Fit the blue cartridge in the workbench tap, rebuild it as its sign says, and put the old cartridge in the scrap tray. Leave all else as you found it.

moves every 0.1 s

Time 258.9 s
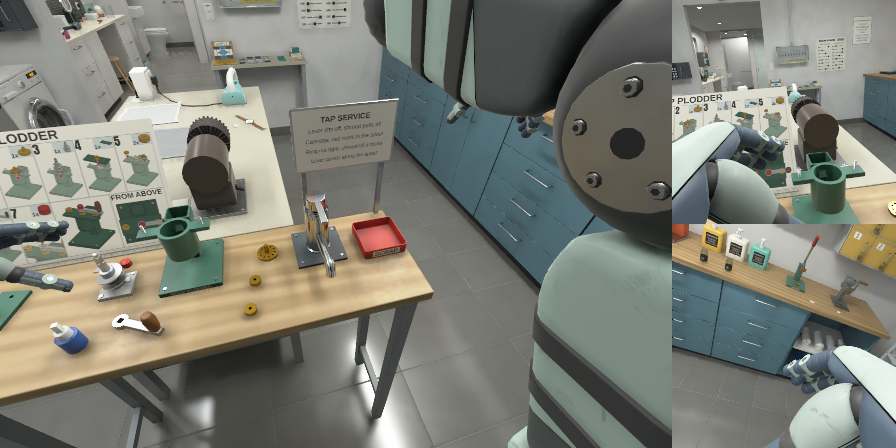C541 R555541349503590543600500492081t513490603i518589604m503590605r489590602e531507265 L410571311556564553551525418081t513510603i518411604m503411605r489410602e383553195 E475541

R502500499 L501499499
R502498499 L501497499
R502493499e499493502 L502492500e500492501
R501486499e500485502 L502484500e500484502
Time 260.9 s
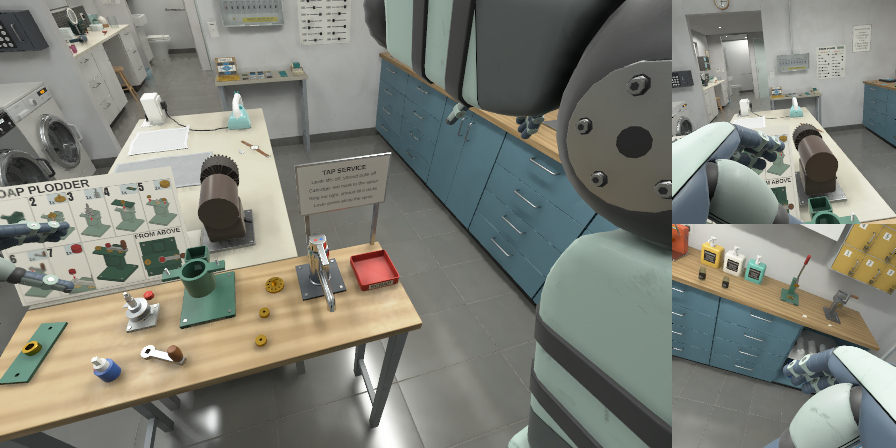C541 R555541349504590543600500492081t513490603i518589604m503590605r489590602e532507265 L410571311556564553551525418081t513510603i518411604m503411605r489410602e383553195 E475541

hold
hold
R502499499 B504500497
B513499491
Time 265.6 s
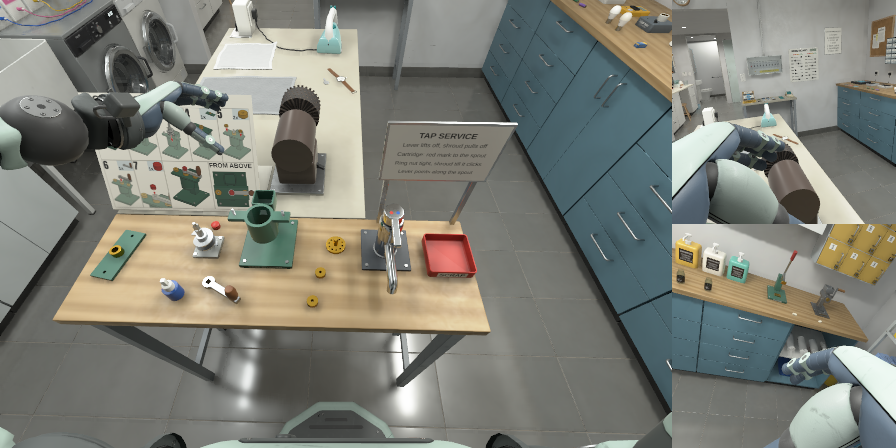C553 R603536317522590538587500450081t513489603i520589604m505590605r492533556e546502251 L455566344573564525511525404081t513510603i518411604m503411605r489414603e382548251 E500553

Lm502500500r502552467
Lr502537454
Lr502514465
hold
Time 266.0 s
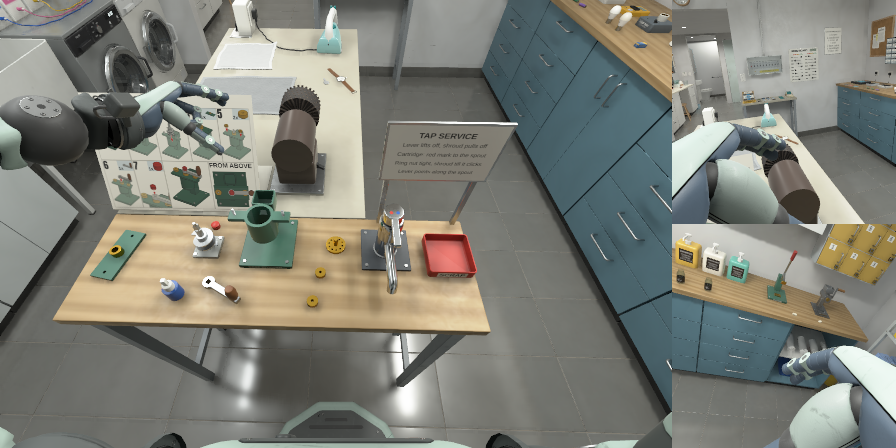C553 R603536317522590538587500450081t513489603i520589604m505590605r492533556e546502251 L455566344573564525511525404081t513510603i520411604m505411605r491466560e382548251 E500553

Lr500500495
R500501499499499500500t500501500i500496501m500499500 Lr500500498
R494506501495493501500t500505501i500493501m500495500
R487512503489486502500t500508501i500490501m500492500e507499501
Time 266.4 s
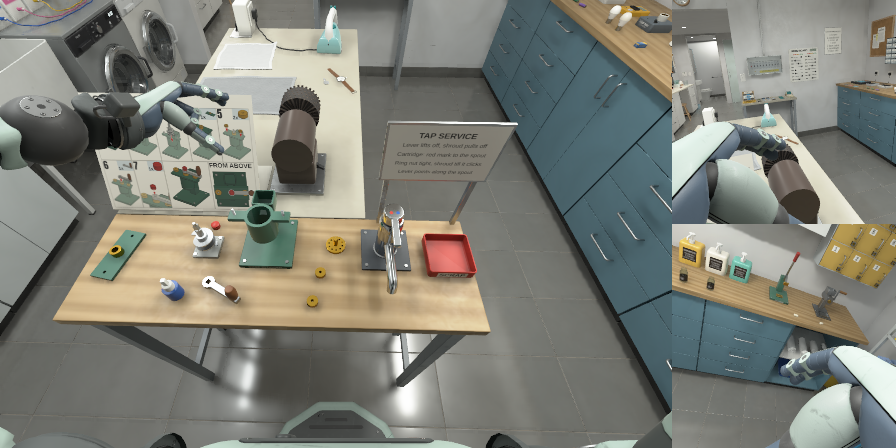C553 R603536317521591537588499452081t513490603i520586605m505589605r492533556e546502251 L455566344573564525511525404081t513511603i520411604m505411605r492466555e382548251 E500553

R481516504485480503500t500508501i500495500m500490500e512499502
R479519506482476504500t500506500i500496500m500490500e507500502
R478520506481475504500t500505500i500496500m500495500e500501503
R477520506481474504500t500505500i500496500m500496500
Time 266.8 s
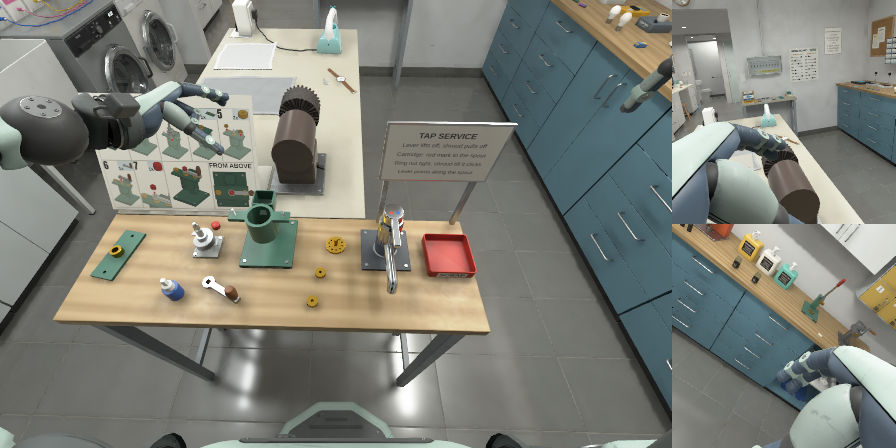C553 R592545319506599515599496487064t513500604i520577605m505576605r492533556e549501251 L455566344573564525511525404081t513511603i520411604m505411605r492466555e382548251 E500553

R477520506482473504500t500511500i500495500m500495499r500500499
R477520506483473504500t500501500i501500500m500499500r500501500
R477520506484473504500t500499500i501500500
R477521505485473504500i500501500
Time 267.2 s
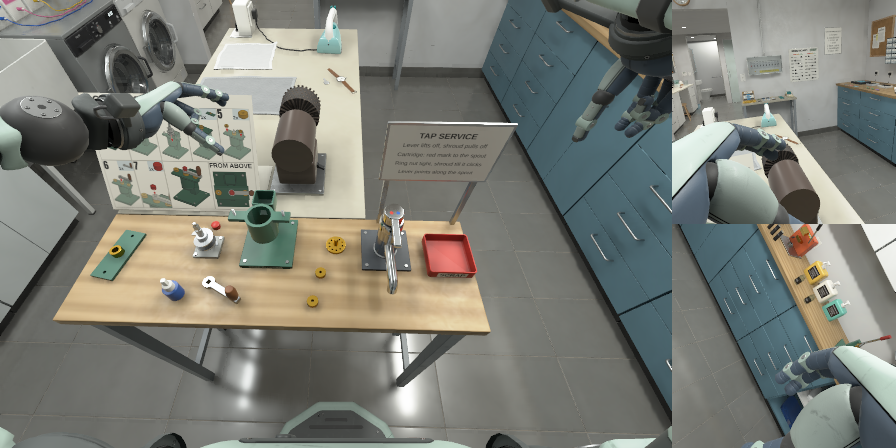C553 R583553321501600492597501524056t513506605i520574606m505574605r492534555e548502252 L455566344573564525511525404081t513511603i520411604m505411605r492466555e382548251 E500553

R477521505486472505500t500499500
R476520506487472505500
R476520506488471505500r500499500
R476520505488471506500
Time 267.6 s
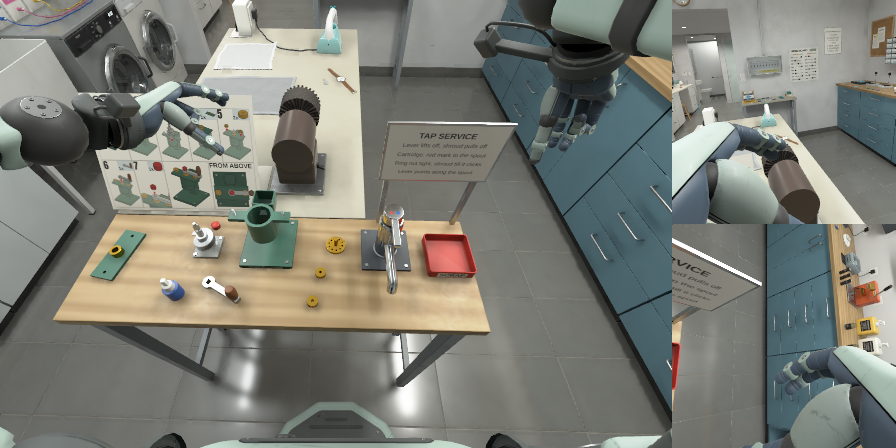C553 R570563324504595468574519564058t513504605i520575606m505575605r492534556e550502253 L455566344573564525511525404081t513511603i520411604m505411605r492466555e382548251 E500553

R476520505490471506500
R476521505491470506500
R476520504493470506500
R476520504494470506500
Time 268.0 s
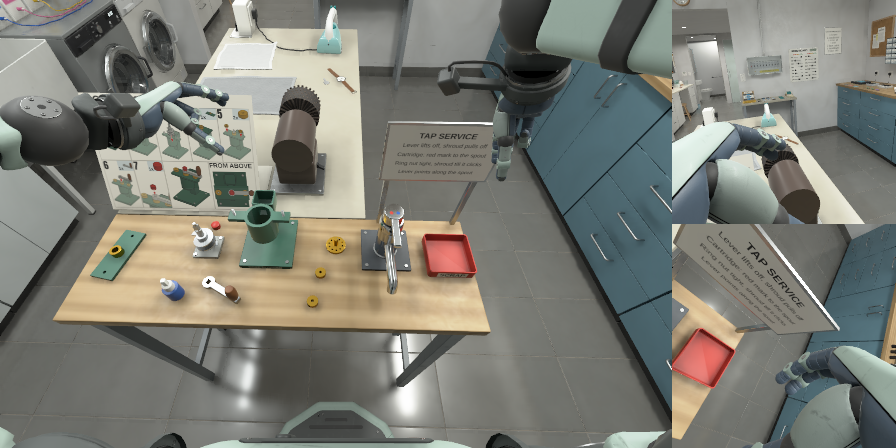C553 R560572326513590458537535586058t513504605i520575606m505575605r492533556e554502255 L455566344573564525511525404081t513511603i520411604m505411605r492466555e382548251 E500553

R475520503495469507500
R475520503497469507500
R476520503499469507500
R476519503500469507500
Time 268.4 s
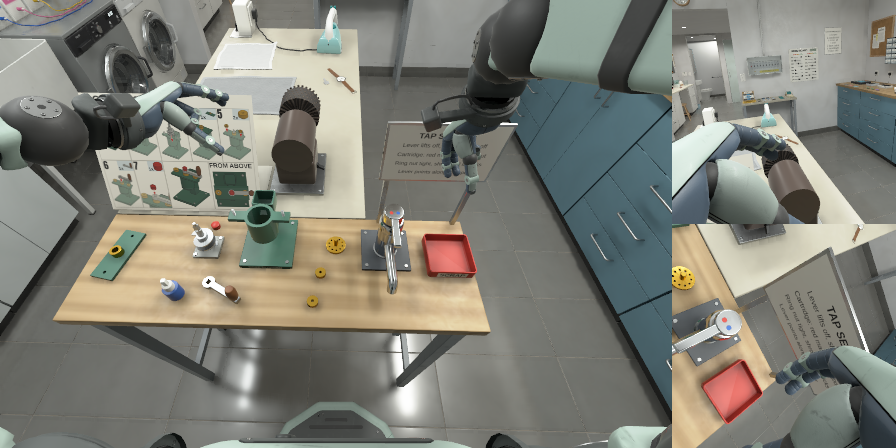C553 R549581328524589462490542590058t513504605i520575606m505575605r492533556e559504259 L455566344573564525511525404081t513511603i520411604m505411605r492466555e382548251 E500553

R476519502502469507500
R477519502504470508500
R477519502507470508500
R478520502509470508500
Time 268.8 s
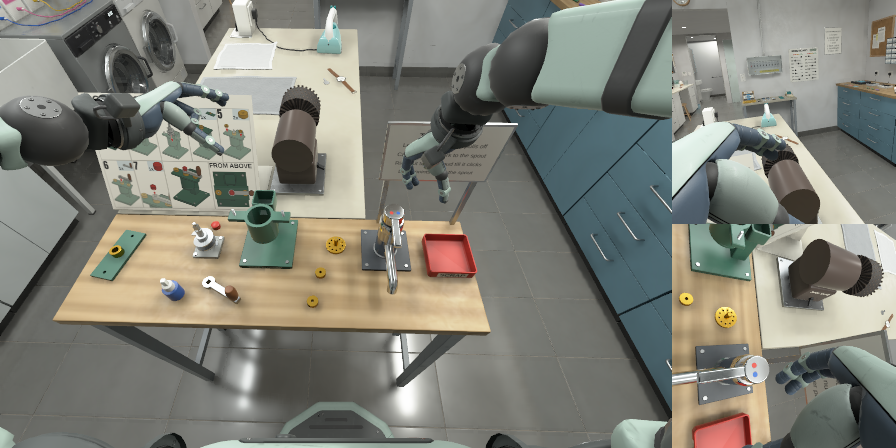C553 R538590330529594479445534576058t513504605i520575606m505575605r492533556e565506262 L455566344573564525511525404081t513511603i520411604m505411605r492466555e382548251 E500553

R482520503511471507500e519510512
R487519504513472507500
R491520505515474507500
R494521506517475507500
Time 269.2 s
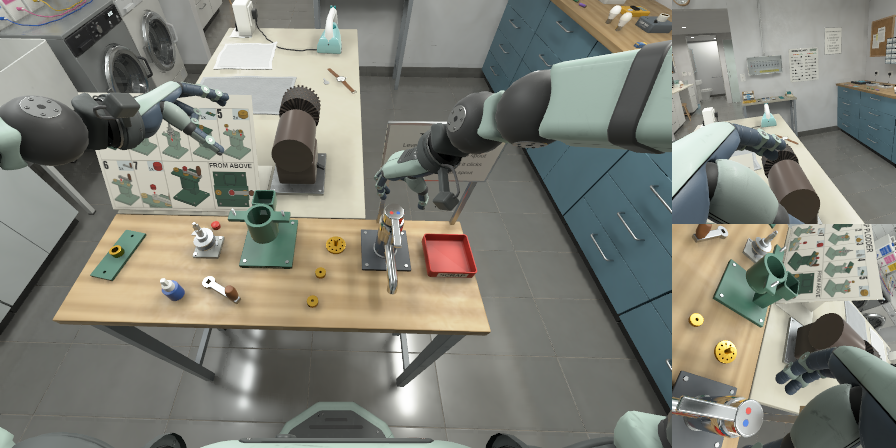C553 R531598333523597505417517553058t513504605i520575606m505575605r492533556e574511267 L455566344573564525511525404081t513511603i520411604m505411605r492466555e382548251 E500553

R496519507517478506500
R497516506515482504500
R499510503509490502500
R500503500503496501500
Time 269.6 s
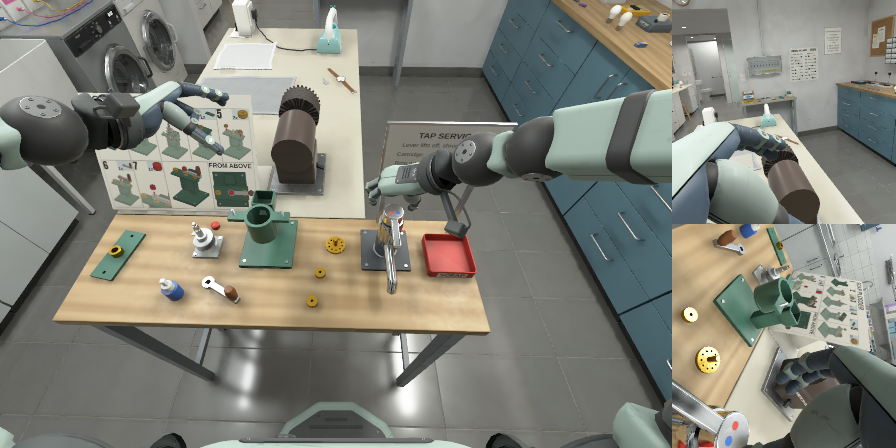C553 R528606337509594532404500527058t513504605i520575606m505575605r492533556e580516272 L455566344573564525511525404081t513511603i520411604m505411605r492466555e382548250 E500553

hold
hold
hold
hold
R502499499
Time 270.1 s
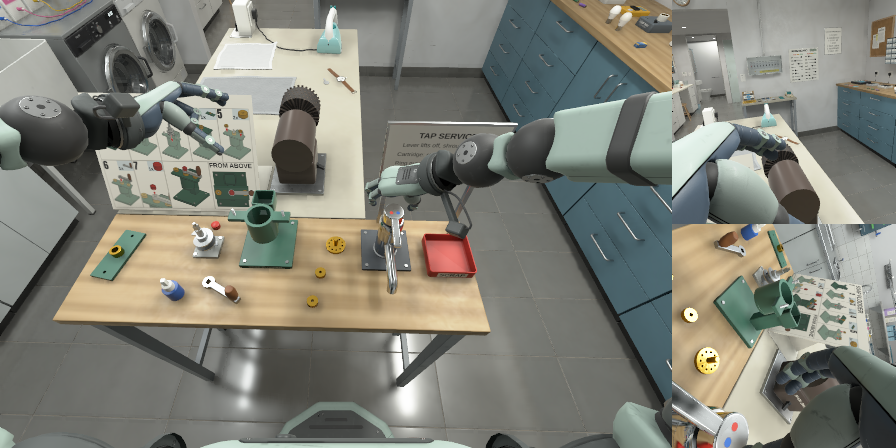C553 R528607337509594533403500526058t513504605i520575606m505575605r492533556e581517272 L455566344573564525511525404081t513511603i520411604m505411605r492466555e382548251 E500553

hold
hold
R501499498
hold
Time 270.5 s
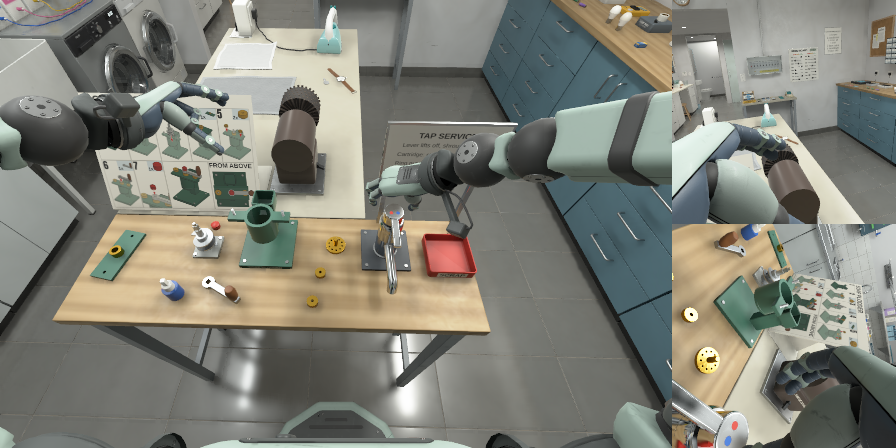C553 R529606337509594532403500526058t513504605i520575606m505575605r492533556e581516272 L455566344573564525511525404081t513511603i520411604m505411605r492466555e382548251 E500553

hold
R504507504
R507514509t500502500i500499500m500498500
R509519512500501500500t500505500i500496500m500495500
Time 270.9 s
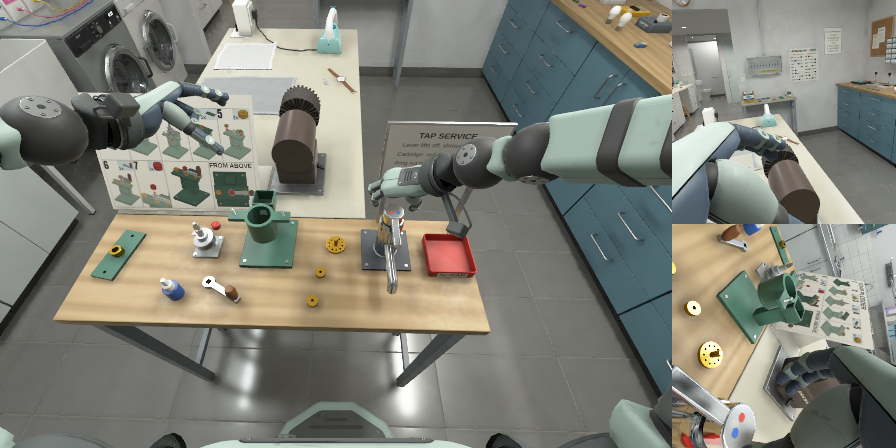C553 R530609339509594532403500526058t513504605i520575606m505575605r492533556e581519275 L455566344573564525511525404081t513511603i520411604m505411605r492466555e382548251 E500553

R510521512
R507520508t500504500i500496500m500495500
R503518503t500504500i500496500m500495500
R502516499500501500500t500504500i500495500m500495500
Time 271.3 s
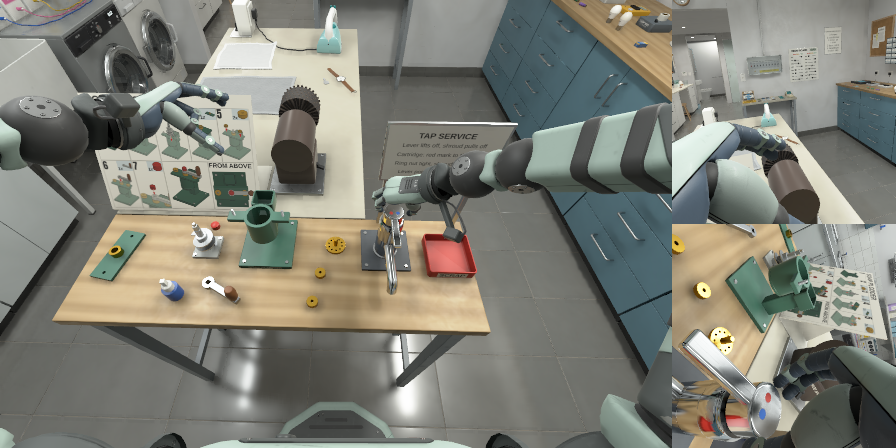C553 R532619343509594532404500526045t513510605i520569606m505567605r492533556e581524280 L455566344573564525511525404081t513511603i520411604m505411605r492466555e382548250 E500553

R501514498t500504500i500495500m500495500
R501508498t500504500i500500499m500499500
Rt500504500i500501500
Rt499500500m500501500
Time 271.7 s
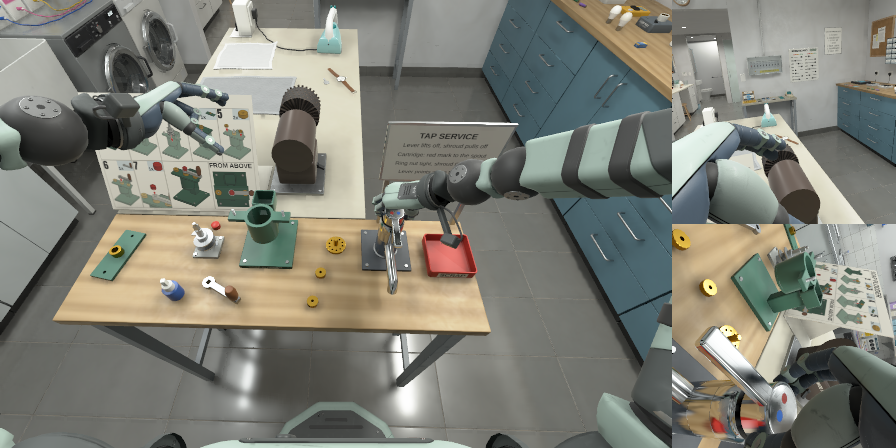C553 R532622343509594532404500527041t513514605i520568605m505566606r492533556e581526282 L455566344573564525511525404081t513511603i520411604m505411605r492466555e382548250 E500553

Rt500506499i500495500m500495499r500500499
Rt501514497i499491499m500491498r500500498
Rt502520495i499488498m500488497r500500497
hold
Rt501520495i499488498m500488497r500500498
Rr500500498
Rr500500498
